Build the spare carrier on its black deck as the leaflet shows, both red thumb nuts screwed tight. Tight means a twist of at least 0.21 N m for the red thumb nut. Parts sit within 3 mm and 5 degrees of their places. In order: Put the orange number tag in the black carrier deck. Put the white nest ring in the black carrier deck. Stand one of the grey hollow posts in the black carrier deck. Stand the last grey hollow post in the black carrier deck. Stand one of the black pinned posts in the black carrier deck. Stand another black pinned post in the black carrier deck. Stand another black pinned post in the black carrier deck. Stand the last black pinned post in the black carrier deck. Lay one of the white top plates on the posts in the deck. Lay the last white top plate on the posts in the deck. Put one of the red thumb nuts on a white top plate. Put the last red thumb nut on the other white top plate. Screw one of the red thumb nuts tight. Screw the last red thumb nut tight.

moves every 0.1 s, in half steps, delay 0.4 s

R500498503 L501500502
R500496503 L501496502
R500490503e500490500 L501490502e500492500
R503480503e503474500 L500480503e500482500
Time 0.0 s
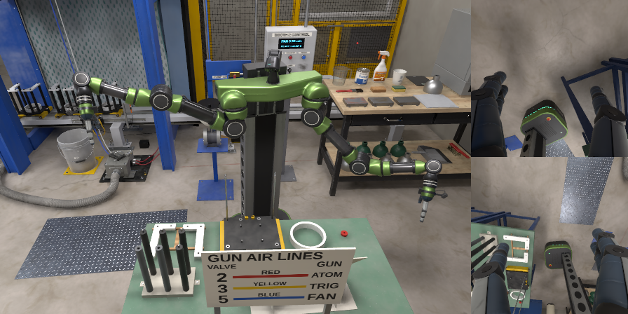C535 R327684576500600500476500597126t500425646i512574647m488574647e404653605 L731796558505600496455499411126t500575645i512426647m488426647e660758611

R503470503e503462500 L501470502e500470500
R501460504e503456500 L501462502e500460500
R500450503e499454498 L501452502e500452500
R500438503e493460498 L498442501e500446500
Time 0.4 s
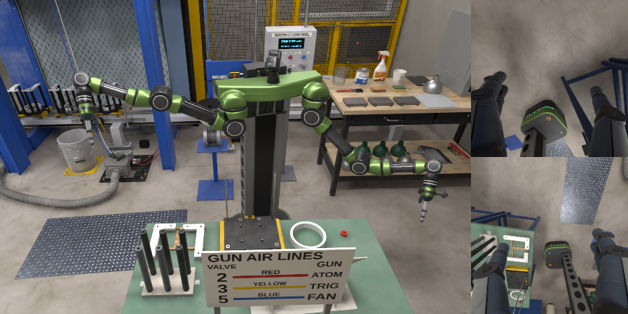C535 R327682576500600500476500597126t500425646i512574647m488574647e404652605 L731795558505600496455499411126t500575645i512426647m488426647e660756611

R500430503e485476497 L498432501e502442499
R500432503e487468498 L500432503e502440499
R500436503e493458498 L501434502e502440499
R500440503e500444500 L501440502e502440499
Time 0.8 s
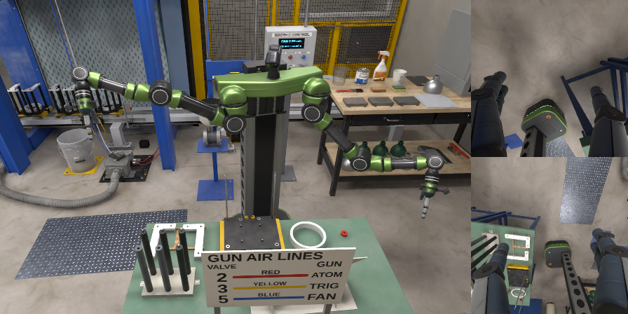C535 R327675576500600500476500597126t500425646i512574647m488574647e404645605 L731787558505600496455499411126t500575645i512426647m488426647e660749611

R503440503e503438500 L501442502e500442500
R503442503e502442499 L501444502e500444500
R503444503e502442499 L500446503e500446500
R500444503e499450498 L500444503e500446500
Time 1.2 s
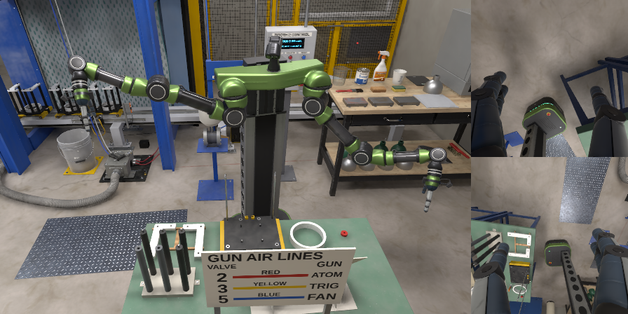C535 R327664576500600500476500597126t500425646i512574647m488574647e403639604 L731776558505600496455499411126t500575645i512426647m488426647e660739611

R500442503e499448498 L500442503e500444500
R500442503e500442500 L501444502e500442500
R500442503e500440500 L501444502e500442500
R501440504e500440500 L501442502e500442500
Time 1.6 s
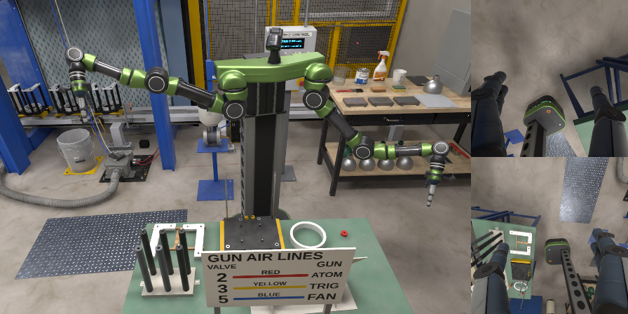C535 R327655576500600500476500597126t500425646i512574647m488574647e403629604 L731767558505600496455499411126t500575645i512426647m488426647e660730611

R501438504e500444500 L501440502e500442500
R501438504e500444500 L501440502e500442500
R500440503e500444500 L500440503e500442500
R501440502e502440499 L500442503e500442500
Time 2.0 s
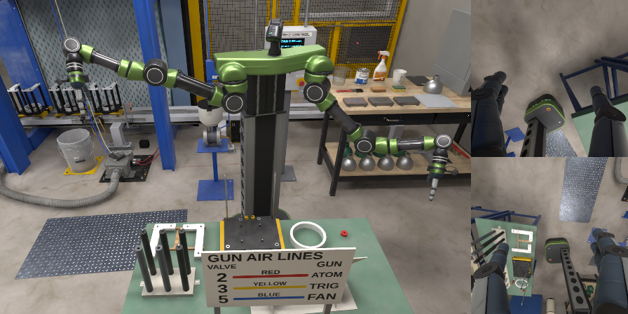C535 R327645576500600500476500597126t500425646i512574647m488574647e403620604 L731758558505600496455499411126t500575645i512426647m488426647e660720611

R501442502e502438499 L500442503e500442500
R501440502e500442500 L501442502e500442500
R501440504e500442500 L501442502e502442499
R501440504e500444500 L501442502e500442500
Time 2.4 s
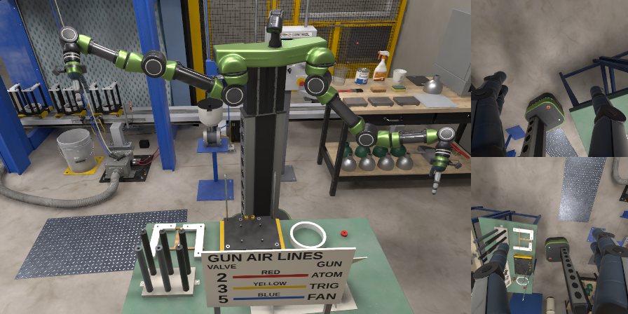C535 R327636576500600500476500597126t500425646i512574647m488574647e403610604 L731748558505600496455499411126t500575645i512426647m488426647e660711611

R501442504e503438500 L500444503e500444500
R501442504e500442500 L500442503e500444500
R500442503e502442499 L501444504e500444500
R500446503e506432500 L503446503e500442500
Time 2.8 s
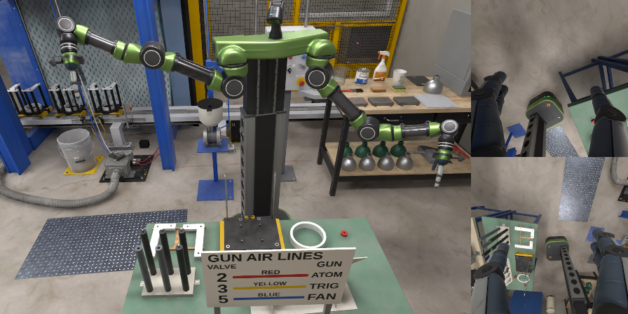C535 R327626576500600500476500597126t500425646i512574647m488574647e403601604 L731738558505600496455499411126t500575645i512426647m488426647e660701611

R500452503e511418501 L501452502e500444500
R503460503e514422501 L501460502e500452500
R503468503e508444501 L501472502e500464500
R503480503e504470499 L501482502
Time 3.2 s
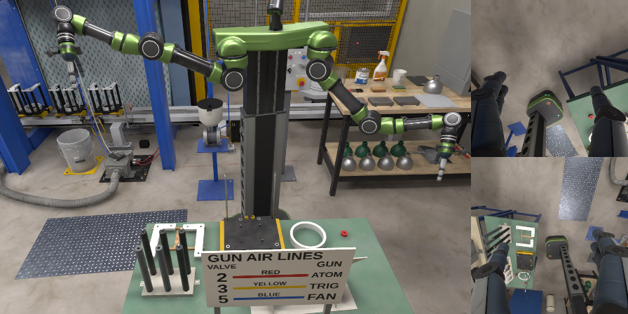C535 R327617576500600500476500597126t500425646i512574647m488574647e403591604 L731729558505600496455499411126t500575645i512426647m488426647e660692611

hold
hold
hold
hold
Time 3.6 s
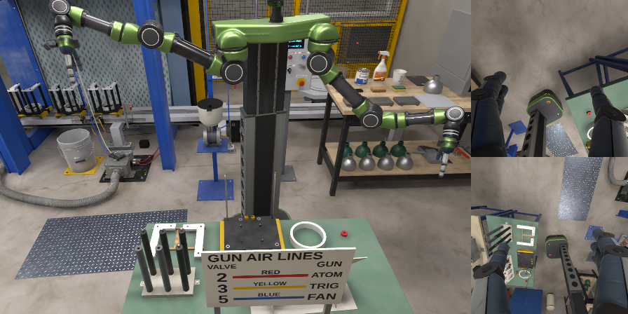C535 R327612576500600500476500597126t500425646i512574647m488574647e404581605 L731724558505600496455499411126t500575645i512426647m488426647e660685611

L501498504
B500497499
B500489495
B499478490
B499467486
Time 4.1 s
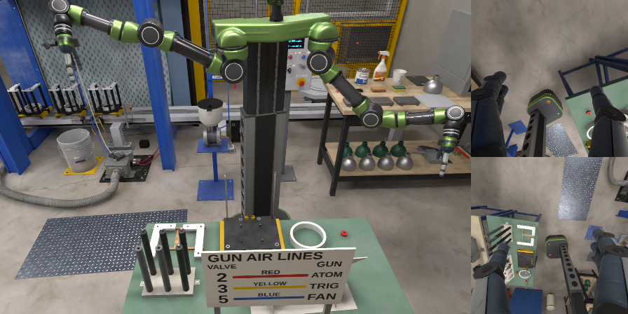C535 R327611576500600500476500597126t500425646i512574647m488574647e405580605 L731724558505600496455499411126t500575645i512426647m488426647e660685611

B499458482
B499451478
B498445476
B498442475
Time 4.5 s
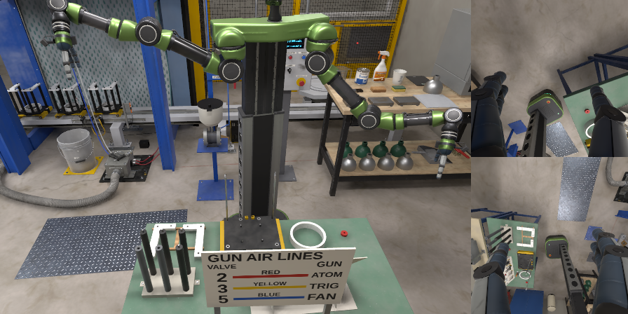C535 R319610580499600500478500598126t500425646i512574647m488574647e395580607 L722725552504600496452498412126t500575645i512426647m488426647e650685607

B497441474
B497443474
B498446476
B499451478
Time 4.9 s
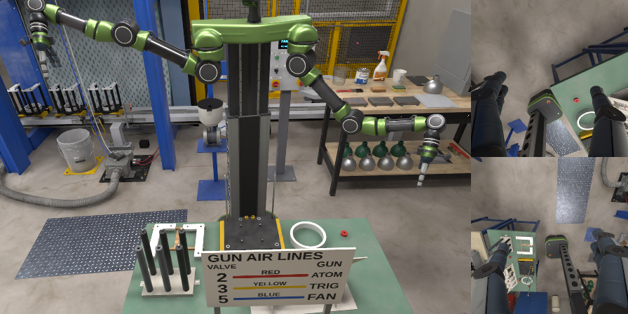C535 R290611591500600500485500599126t500425646i512574647m488574647e370580613 L690723534504600496446499416126t500575645i512426647m488426647e624685595

B499457481
B499466485
B499476490
B500487494
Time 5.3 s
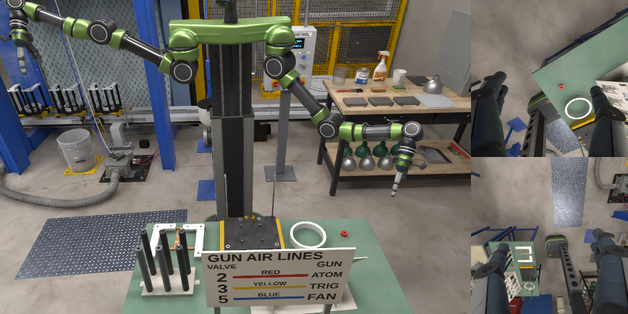C535 R262612606500600500492500600126t500425646i512574647m488574647e345580621 L658723520504600496440499420126t500575645i512426647m488426647e597685584

hold
hold
hold
hold
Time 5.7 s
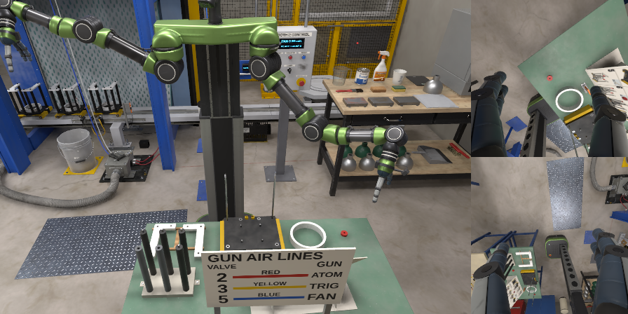C535 R249612613500600500496500600126t500425646i512574647m488574647e333579625 L642723514504600496438499422126t500575645i512426647m488426647e584685580

hold
hold
hold
hold
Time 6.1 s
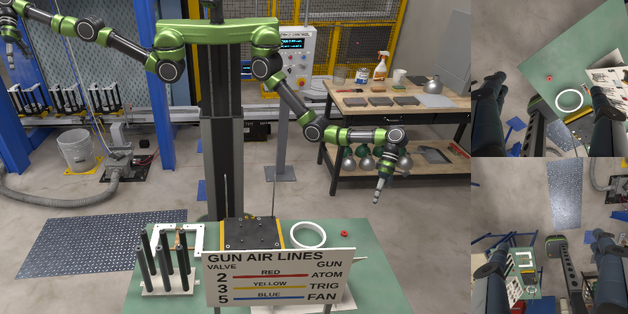C535 R252610612500600500496500600126t500425646i512574647m488574647e333580625 L644724513503600496438499422126t500575645i512426647m488426647e584685580

hold
hold
hold
hold
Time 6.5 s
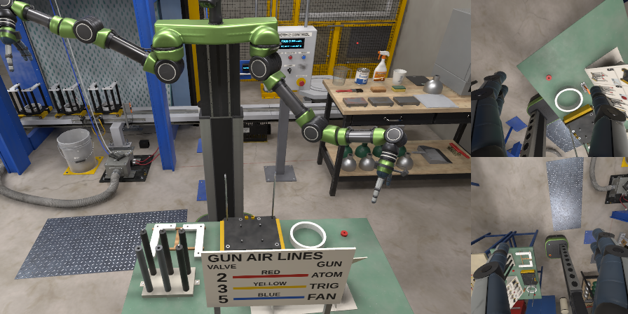C535 R250612613500600500496500600126t500425646i512574647m488574647e333580625 L642723513504600496438499422126t500575645i512426647m488426647e584685580

hold
R498500501
R499502496
R497506479497498500500
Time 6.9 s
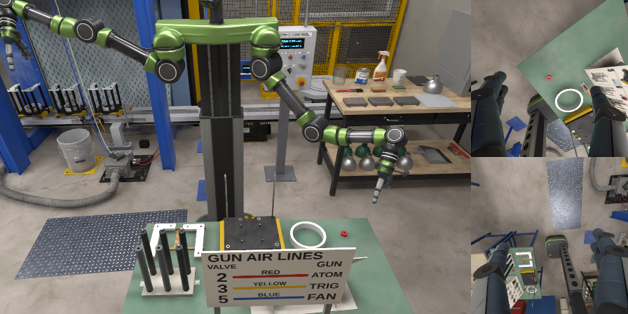C535 R251611612500600500496500600126t500425646i512574647m488574647e333580625 L643724513504600496438499422126t500575645i512426647m488426647e584685580

R493514458
R489524435496496498500
R488534413494496500500
R487542390493494498500e480558449
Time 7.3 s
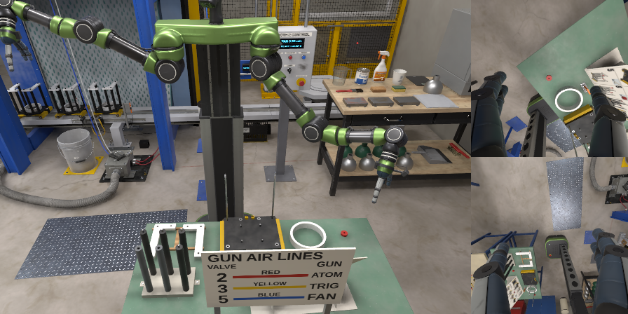C535 R251612611500600500496500600126t500425646i512574647m488574647e332581625 L643723514504600496438499422126t500575645i512426647m488426647e584685580

R493548369490492498500e475574437
R502558348489492496500e470602428
R515566329488490495500e478606416
R530574311486490493500
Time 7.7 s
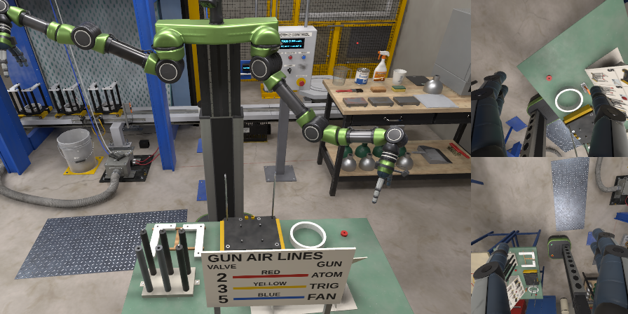C535 R249616598501600497493503600126t500425646i512574647m488574647e330587619 L643723513504600496438499422126t500575645i512426647m488426647e584685580

R553580297485488492500
R575586286484486490500
R600590282484484487500
R627594283484482485500
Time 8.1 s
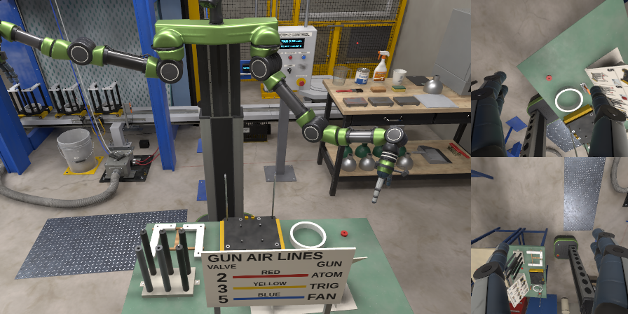C535 R250627571504600491488509599126t500425646i512574647m488574647e325604606 L643723513504600496438499422126t500575645i512426647m488426647e584685580

R657596289484480482500
R680598298486480483500
R699604305490482488500
R712612313493486495500
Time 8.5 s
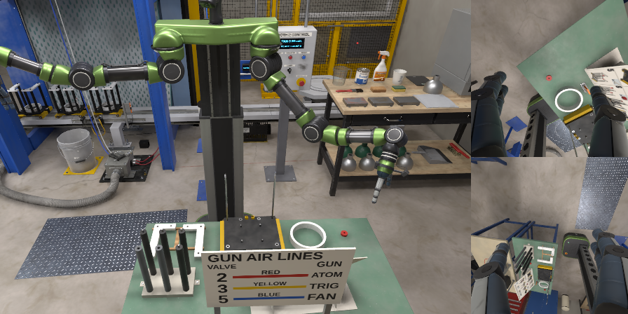C535 R264642534511598484481518596126t500425646i512574647m488574647e328627588 L643723513504600496438499422126t500575645i512426647m488426647e584685580

R721618324498490504500
R728616342500494513500
R730610363499496517500
R730600390496498520500
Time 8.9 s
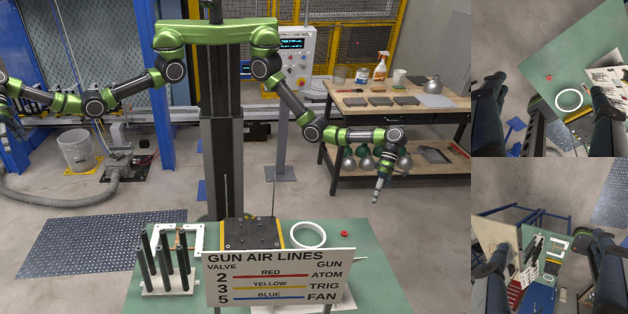C535 R295659501520596480473525593126t500425646i512574647m488574647e342652571 L643723513504600496438499422126t500575645i512426647m488426647e584685580

R723590417493498519500
R716576441492496518500
R704564465490496516500
R689554481489496515500
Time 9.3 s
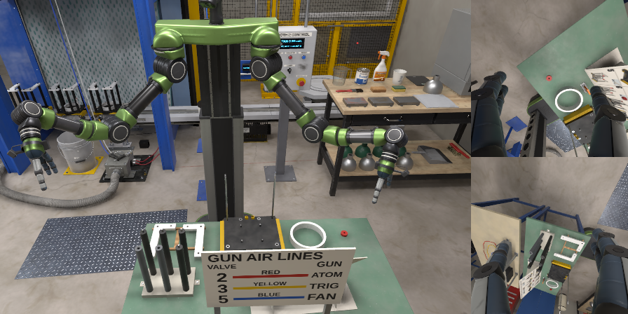C535 R332678476512597480468523592126t500425646i512574647m488574647e366675560 L643724513504600496438499422126t500575645i512426647m488426647e584685580

R671544496488496513500
R650534506488496510500
R628526514489496509500
R605520518491496508500
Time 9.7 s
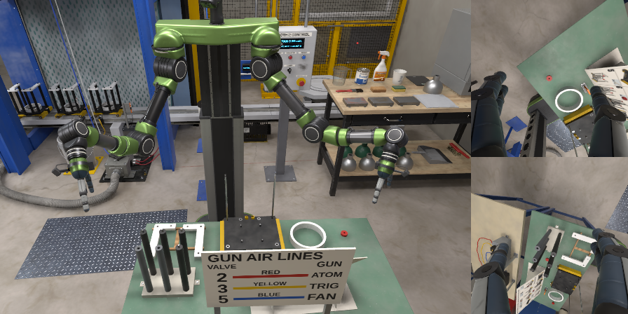C535 R366690468502597475464524590126t500425646i512574647m488574647e388691561 L643724513504600496438499422126t500575645i512426647m488426647e584685580

R582514519491498505500
R561510516493498504500
R540506513
hold
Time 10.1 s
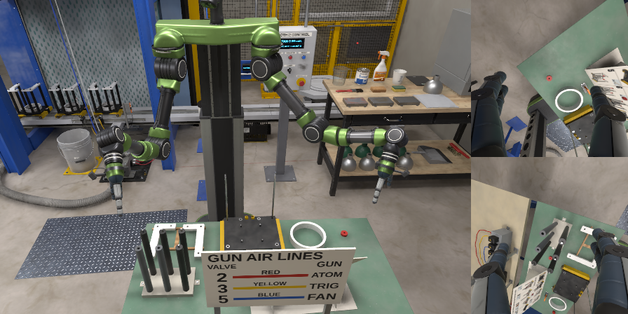C535 R389695469497595469460527588126t500425646i512574647m488574647e402700567 L643724513504600496438499422126t500575645i512426647m488426647e584685580

R507500505
hold
hold
hold
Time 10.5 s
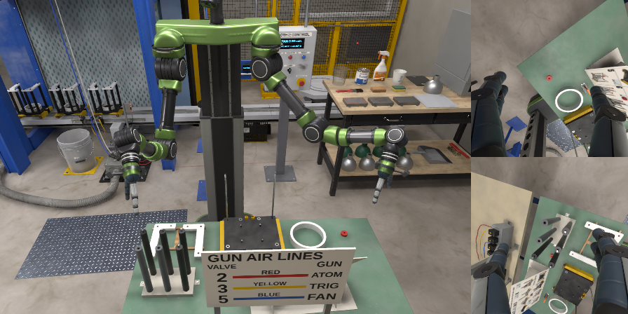C535 R398696471495594466459529587126t500425646i512574647m488574647e406703571 L643724514504600496438499422126t500575645i512426647m488426647e584685580

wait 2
R497498505
hold
R495498504
hold
R497498503
hold
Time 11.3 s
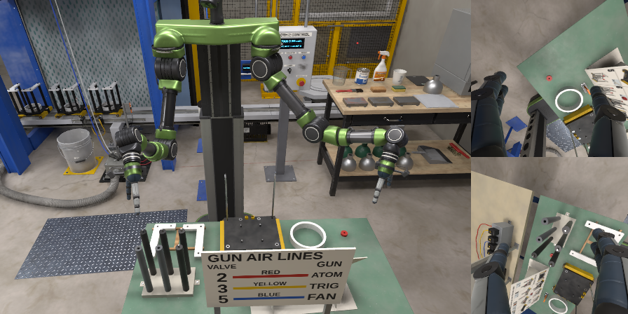C535 R398696471496594466459529586126t500425646i512574647m488574647e407703571 L643724513504600496438499422126t500575645i512426647m488426647e584685580

Rt500501500i500499500m500499500 L497498503t500498500i500502500m500502500
Rt500510500i500490500m500490500 L485510497499496498500t500490500i500510500m500510500
Rt500512500i500488500m500488500 L464526492495490497500t500488500i500512500m500512500
Rt500511499i500489499m500489499 L440544483485482492500t500489500i500511500m500511500
Rt500510499i500490499m500490499 L422558480474478485500t500489500i500511500m500511500
Rt500511500i500489500m500489500 L408568476469474482500t500489500i500511500m500511500
Rt500512500i500488500m500488500 L401576474466474482500t500489500i500511500m500511500
